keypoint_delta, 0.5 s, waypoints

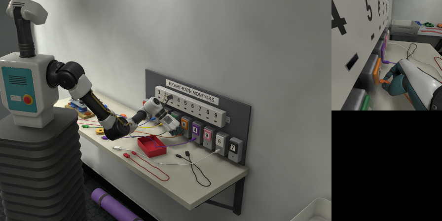R 92 913 1753, 46 84 30, 53 1 -85, 0, tips 14 37 124, 16 56 126, 6 45 63, -10 43 55, -22 42 51. Base. Camera 1829, 0 41 91, 100 -1 0

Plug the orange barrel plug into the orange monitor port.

R505498505496502496496502496t506531484i507468482m500500500r500499501l501500500 B500500500
